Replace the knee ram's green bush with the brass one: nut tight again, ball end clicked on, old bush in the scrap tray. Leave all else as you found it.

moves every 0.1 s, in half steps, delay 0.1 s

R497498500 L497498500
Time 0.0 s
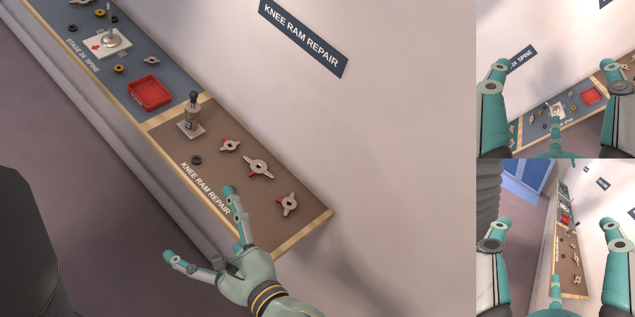C552 R513685355450530581584491554142t500418647i571541647m429541647e506693252 L432648480579531553555500417142t500582647i571459647m429459647e427586415

Rt500508503i497498502m503498502
Rt500537510i482491507m517490507
R497496500t500569507i462482510m536479510
Rt500591489i451476507m547472507
Rt500579476i457479502m543475502
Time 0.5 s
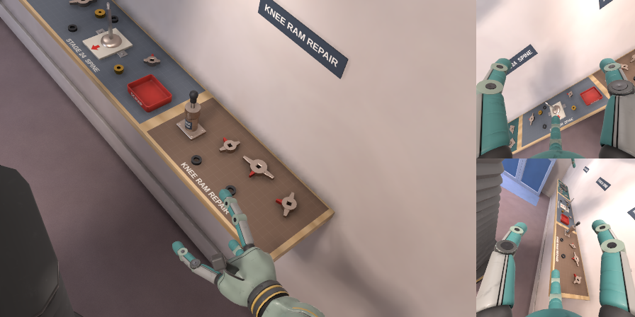C552 R513685355450530581584491554082t500467657i548530655m451528655e506693252 L432648480579531553555500417142t500582647i571459647m429459647e427586415

Rt500546478m526484499
Rt500518488i494497500m506496500
Rt500505496i497498499m502499499
Rt500493505i496496492m506497492
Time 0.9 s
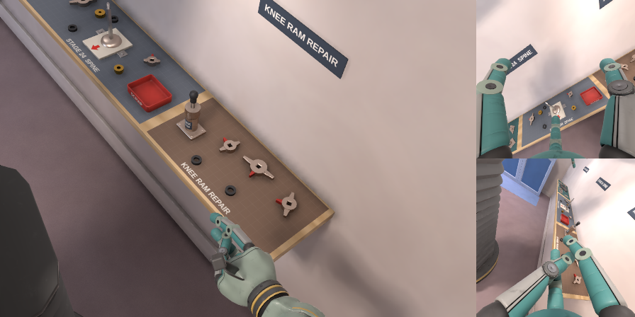C552 R513685355450530581584491554033t500529634i517515656m481510656e506693252 L432648480579532553555500417142t500582647i571459647m429459647e427586415

Rt500481511i494493475m507497473
Rt500478511i501496458m503499458
Rt500477510i506500464m494504462
Rt500482508i505504474
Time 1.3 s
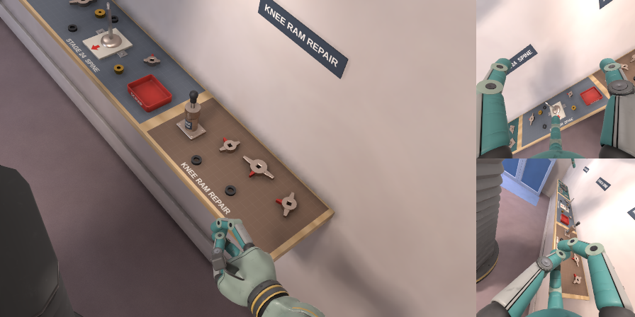C552 R513685355450530581584491554013t500513642i514506621m486506620e506693252 L432648480579531553555500417142t500582647i571459647m429459647e427586415

Rt500490504i502503491m498504492
Rt500496500i502502497m498501497
Ri501501498 Lt500499500i499501500m501500500
R496498501500498490500 L493498507507502510500t500491500i492505500m508505500
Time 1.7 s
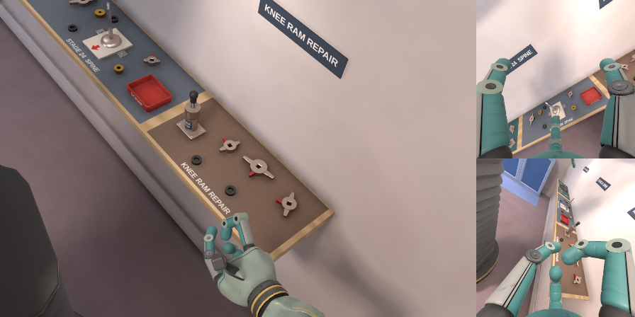C552 R513685355450530581584491554010t500501646i516509610m484509610e506693252 L432648480579531553555500417142t500582647i571459647m429459647e427586415

R496500501499494474500 L485496518519504523500t500488500i490506500m510506500
R494502502498488452500 L477496530533510543500t500489500i490505500m510506500
R492504503497480433500 L471494542546514563500t500492500i491505500m509505500
R490506502497474419500 L470492548554516577500t500494500i490505500m510506500
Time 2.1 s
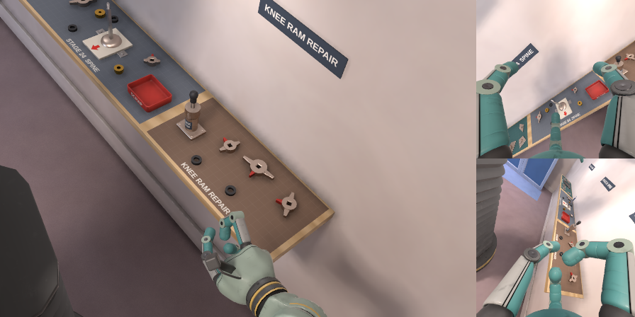C552 R513686355453539579578477558010t500500647i516510609m484509609e508691254 L429648484575538554551519416123t500569647i560465647m440465647e433591416

R491506501495470413500 L472490551557516585500t500495500i490506500m510506500
R490506500493466410500 L478490549556516587500t500495500i491506500m510505500
R492504499493464410500 L484492548555514589500t500493500i490506500m510505500
R492502499492460413500e520480532 L493496546553512590500t500492500i490506500m510506500
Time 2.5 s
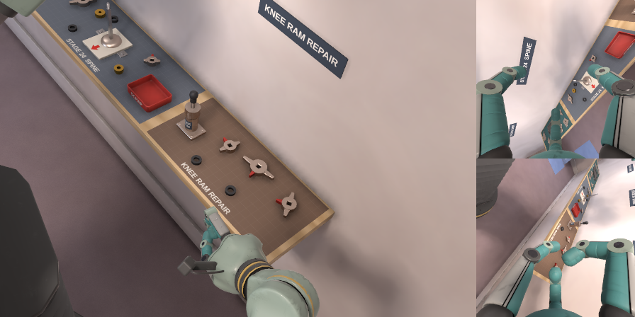C552 R512688355469566569539443572010t500500647i516510609m484509609e511686257 L424647494554554565514570430098t500561647i547473647m453473647e448607416

R493504497490460419500 L501498546553510590500t500492500i490506500m510506500
R493502497491464431500 L514500544553508590500t500492500i490506500m510506500
R493502497491472445500 L523502540556508587500t500491500i489506500m510506500
R496500498495482465500 L536506534558508586500t500491500i489506500m511506500
